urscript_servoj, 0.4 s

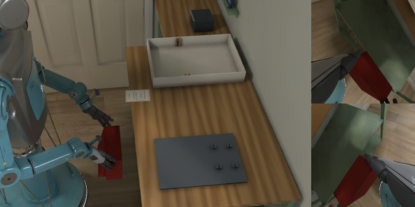R joints -4 13 -28 97 18 -47 118, 375 -51 678, 32 86 -39, 27 -48 -83, 29, tips 56 104 75, 27 143 97, 5 153 102. L joints -4 12 -28 97 18 -46 117, 373 41 680, 32 -87 -37, -28 -46 84, 29, tips 55 -104 74, 27 -143 97, 5 -153 102. Torso joints 306. Base. Camera 475 -1079 2049, 8 68 -73, 99 -11 1
servoj([-0.0633, 0.2313, -0.4938, 1.6896, 0.3073, -0.8204, 2.0635]) # right
rq_move(177) # right
set_thumb([0.056, 0.104, 0.075]) # right
set_index([0.027, 0.143, 0.097]) # right
set_middle([0.005, 0.153, 0.102]) # right
servoj([-0.0753, 0.2055, -0.4873, 1.6876, 0.3080, -0.8086, 2.0474]) # left
rq_move(177) # left
set_thumb([0.055, -0.104, 0.074]) # left
set_index([0.027, -0.143, 0.097]) # left
set_middle([0.005, -0.153, 0.102]) # left
set_torso([0.306])
set_base([0.000, 0.000, 0.0000])

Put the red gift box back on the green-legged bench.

servoj([-0.0484, 0.2317, -0.5134, 1.6347, 0.3803, -0.7843, 2.0429]) # right
rq_move(216) # right
set_index([0.027, 0.143, 0.098]) # right
set_middle([0.003, 0.131, 0.120]) # right
servoj([-0.0575, 0.2078, -0.5121, 1.6296, 0.3782, -0.7659, 2.0297]) # left
rq_move(217) # left
set_thumb([0.055, -0.104, 0.075]) # left
set_middle([0.004, -0.130, 0.121]) # left
set_torso([0.347])
set_base([0.000, 0.000, -0.0005])
